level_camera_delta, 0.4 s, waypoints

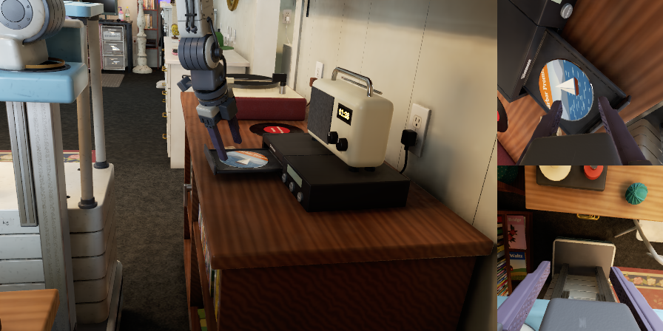R -487 70 584, 0 100 0, -98 0 -18, 80. L -23 313 940, 26 88 39, -50 47 -73, 48. Camera 383, 2 35 94, 100 -6 0

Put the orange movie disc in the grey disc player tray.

R496501497500500500500 L474429464500500500528
